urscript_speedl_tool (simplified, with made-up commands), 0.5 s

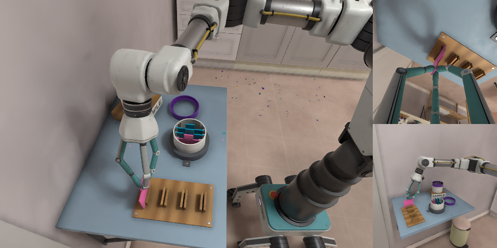R -110 525 219, -5 91 -40, 99 0 -12, 0, tips 0 -6 200, 5 5 199, -4 5 199. Base. Camera 623, 0 79 62, 100 -1 0

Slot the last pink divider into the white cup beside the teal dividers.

speedl(in_tool([-0.050, 0.011, -0.163, 0.13, -0.01, 0.29]), a=5)
rq_move(248)
set_thumb([0.000, 0.000, 0.000])
set_index([0.000, 0.000, 0.000])
set_middle([0.000, 0.000, 0.000])
set_base([0.000, 0.000, 0.000])
